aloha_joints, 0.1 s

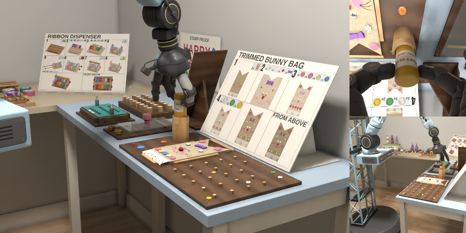R joints 8 27 9 118 -6 19 -75, 701 -4 118, 28 3 -96, 18 98 8, 32, tips 0 -31 158, 30 103 173, 0 25 160, -30 104 172. Torso joints 476. Base. Camera -202 -1001 426, 64 72 -26, 75 -66 0
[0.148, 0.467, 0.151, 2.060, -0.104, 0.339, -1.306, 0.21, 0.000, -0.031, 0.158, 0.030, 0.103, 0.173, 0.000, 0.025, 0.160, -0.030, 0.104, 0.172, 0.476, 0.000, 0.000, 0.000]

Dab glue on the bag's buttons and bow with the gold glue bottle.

[0.171, 0.407, 0.177, 2.041, -0.089, 0.421, -1.318, 0.11, 0.000, -0.023, 0.155, 0.030, 0.096, 0.176, 0.000, 0.013, 0.155, -0.030, 0.099, 0.174, 0.476, 0.000, 0.000, 0.000]
